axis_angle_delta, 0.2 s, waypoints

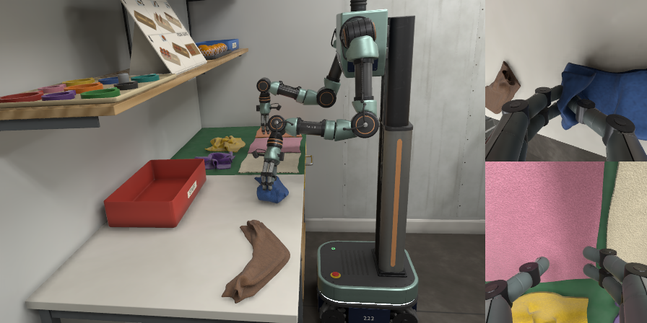R 483 -234 107, 0 0 -100, -1 100 0, 40, tips 0 -29 146, 12 28 147, -12 28 147. L 405 420 62, 14 51 -85, -21 -82 -53, 2, tips 0 9 146, 12 -9 148, -12 -10 147. Base. Camera 234 1766 630, 18 -93 -32, -98 -17 -7

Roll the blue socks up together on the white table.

right gripper: 3.9; thumb: 0.0 0.0 0.0; index: 0.0 0.0 0.0; middle: 0.0 -0.1 0.0
left position: -0.4 -1.2 -0.6; rotation: 0.97 -0.25 0.00 7.9; gripper: 0.0; thumb: 0.0 -1.1 -0.5; index: 0.0 1.1 -0.5; middle: 0.0 0.9 -0.4
base: 0.0 0.0 0.0
